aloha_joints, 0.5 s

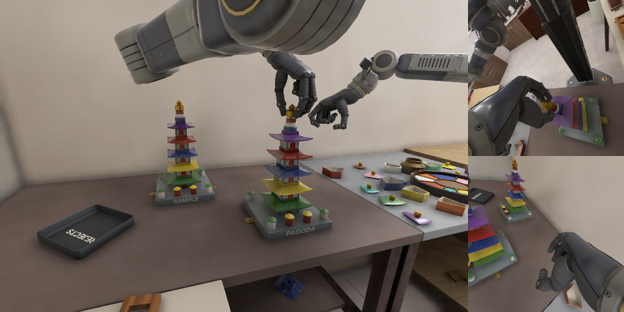R joints 64 81 -87 102 99 -57 4, 466 -153 212, -20 28 -94, 81 58 0, 24, tips 16 20 106, 17 74 107, 6 44 74, -10 41 66, -22 39 59. L joints 23 86 -71 88 123 -102 -75, 357 36 284, 0 0 -100, 85 52 0, 22, tips 15 -27 124, 25 -65 126, 5 -64 125, -9 -41 58, -22 -40 52. Torso joints 561. Camera -124 319 334, 92 -27 -29, -28 -96 1
[0.408, 1.500, -1.238, 1.535, 2.139, -1.781, -1.313, 0.23, 0.015, -0.027, 0.124, 0.025, -0.065, 0.126, 0.005, -0.064, 0.125, -0.009, -0.041, 0.058, -0.022, -0.040, 0.052, 1.110, 1.415, -1.513, 1.773, 1.734, -0.995, 0.068, 0.25, 0.016, 0.020, 0.106, 0.017, 0.074, 0.107, 0.006, 0.044, 0.074, -0.010, 0.041, 0.066, -0.022, 0.039, 0.059, 0.561]

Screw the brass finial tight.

[0.415, 1.499, -1.237, 1.540, 2.137, -1.771, -1.294, 0.31, 0.015, -0.024, 0.124, 0.024, -0.069, 0.126, 0.006, -0.069, 0.125, -0.010, -0.041, 0.062, -0.021, -0.039, 0.057, 1.110, 1.415, -1.513, 1.773, 1.734, -0.995, 0.068, 0.25, 0.016, 0.019, 0.107, 0.016, 0.074, 0.107, 0.006, 0.044, 0.074, -0.010, 0.040, 0.065, -0.021, 0.039, 0.059, 0.561]
